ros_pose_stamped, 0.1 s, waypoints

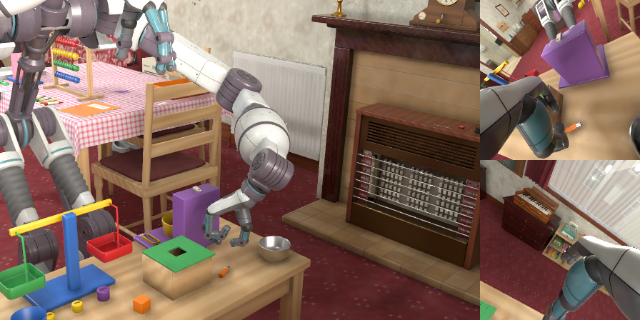R 773 -166 603, 0 0 -100, 100 0 0, 119, tips 21 -14 152, 30 130 154, 6 130 155. L 721 119 80, 9 -10 -99, 88 47 3, 11, tips 24 -36 133, 26 -80 135, 9 -54 93. Camera 1652 -808 784, -65 68 -33, 71 70 3
right_pose: {position: {x: 0.7731, y: -0.1661, z: 0.6026}, orientation: {x: -0.707, y: -0.708, z: 0.001, w: 0.000}}
right_gripper: {position: 0.1190}
right_thumb: {thumb_x: 0.0213, thumb_y: -0.0136, thumb_z: 0.1519}
right_index: {index_x: 0.0300, index_y: 0.1296, index_z: 0.1536}
right_middle: {middle_x: 0.0057, middle_y: 0.1303, middle_z: 0.1545}
left_pose: {position: {x: 0.7205, y: 0.1188, z: 0.0797}, orientation: {x: 0.514, y: 0.856, z: -0.021, w: 0.063}}
left_gripper: {position: 0.0106}
left_thumb: {thumb_x: 0.0240, thumb_y: -0.0362, thumb_z: 0.1327}
left_index: {index_x: 0.0261, index_y: -0.0800, index_z: 0.1350}
left_middle: {middle_x: 0.0086, middle_y: -0.0545, middle_z: 0.0929}

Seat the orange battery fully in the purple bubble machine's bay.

right_pose: {position: {x: 0.7732, y: -0.1666, z: 0.6024}, orientation: {x: -0.707, y: -0.708, z: 0.000, w: 0.000}}
left_pose: {position: {x: 0.7186, y: 0.1237, z: 0.0593}, orientation: {x: 0.512, y: 0.857, z: -0.020, w: 0.060}}
left_gripper: {position: 0.0103}
left_thumb: {thumb_x: 0.0241, thumb_y: -0.0360, thumb_z: 0.1328}
left_index: {index_x: 0.0260, index_y: -0.0793, index_z: 0.1349}
left_middle: {middle_x: 0.0086, middle_y: -0.0545, middle_z: 0.0925}
